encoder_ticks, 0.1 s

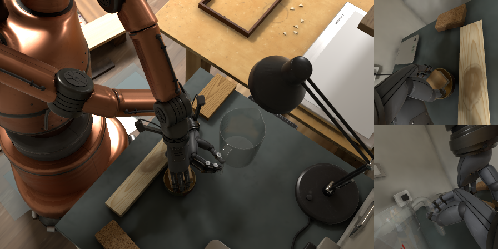R joints -7 107 38 47 11 -87 19, 687 56 994, 98 15 -15, 18 -97 18, 5, tips 13 30 104, 18 49 105, 3 46 106, -11 43 102. L joints -16 69 -8 71 -3 25 -27, 590 -10 958, -18 17 -97, -74 63 25, 65, tips 13 -27 105, 19 -103 98, 4 -106 102, -12 -101 98. Torso joints 253. Camera 947 -446 2282, -27 37 -89, 79 61 1
1967,3270,2481,2577,2174,1055,2260,5,13,30,104,18,49,105,3,46,106,-11,43,102,1863,2830,1952,2854,2009,2332,1743,65,13,-27,105,19,-103,98,4,-106,102,-12,-101,98,253

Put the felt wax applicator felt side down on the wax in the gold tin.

1967,3270,2481,2579,2174,1054,2260,7,13,27,104,18,51,105,3,48,106,-11,45,102,1820,2781,1938,2898,2016,2345,1769,64,13,-27,104,19,-103,98,4,-106,102,-12,-101,98,252
